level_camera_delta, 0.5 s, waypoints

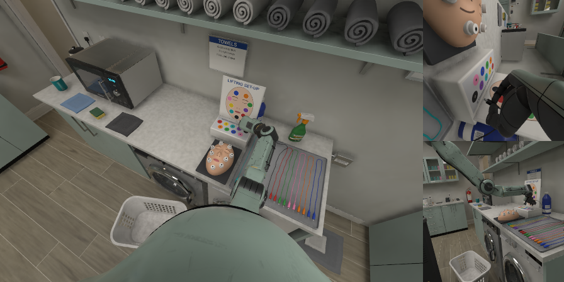R 230 782 721, 33 62 71, -89 -4 45, 0, tips 23 43 128, 25 66 131, 8 54 76, -14 52 68. Base. Camera 909, 0 80 61, 100 0 0

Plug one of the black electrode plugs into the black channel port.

R498514515506500497501t503521489i505479486m500500501r500499500 B500500500
